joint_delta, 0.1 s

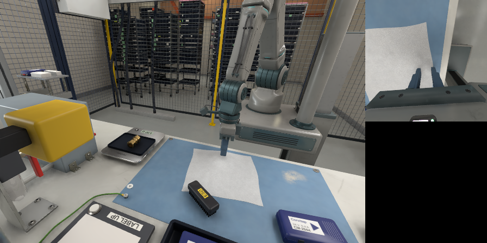R joints -67 29 1 132 -2 18 62, 199 340 22, 0 1 -100, 13 -99 -1, 26. Torso joints 545. Camera 167 887 379, 31 -85 -42, -94 -35 2

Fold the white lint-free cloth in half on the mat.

R506504501499499497495500
